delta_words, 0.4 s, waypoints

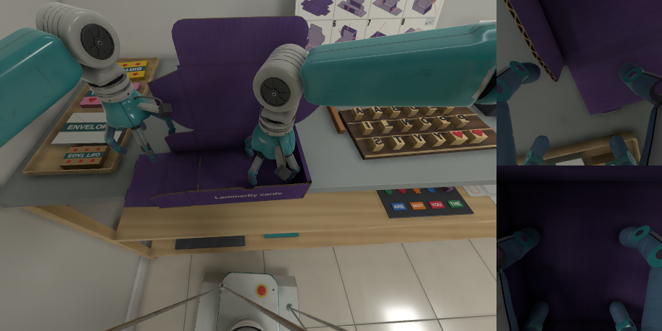R 48 369 254, 0 100 0, -76 0 65, 94, tips 0 -54 123, 54 0 123, 0 54 123, -54 0 123. L -229 333 297, 0 100 0, 49 0 -87, 93, tips 0 53 123, 53 0 123, 0 -53 123, -53 0 123. Base. Head 3 56. Camera 1184, 0 82 57, 100 0 0

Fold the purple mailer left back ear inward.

R right 1 down 10 near 1 tipaway 0 close 1t500500500i498500501m500500500r503500501 L right 19 down 9 near 43 tipaway 0 open 1t500500500i500500500m500500500r500500500 B500500500
